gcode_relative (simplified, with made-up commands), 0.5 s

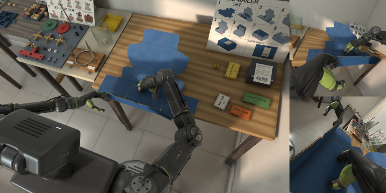R 529 -14 897, 5 0 -100, -1 100 0, 76, tips 15 1 125, 21 92 125, 4 92 125, -12 93 122, -28 94 107. L 372 177 931, 1 -82 -57, -100 2 -5, 50, tips 15 -14 124, 21 -79 125, 4 -79 125, -12 -79 122, -28 -82 109. Base. Camera 50 -325 1866, 40 29 -87, 37 -92 -14

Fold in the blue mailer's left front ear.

T1 G91 G1 X-0.2 Y-0.3 Z0.1 A0.0 B0.0 C0.0 S77.6
T2 G91 G1 X50.4 Y-18.2 Z2.5 A0.3 B2.3 C0.0 S50.1
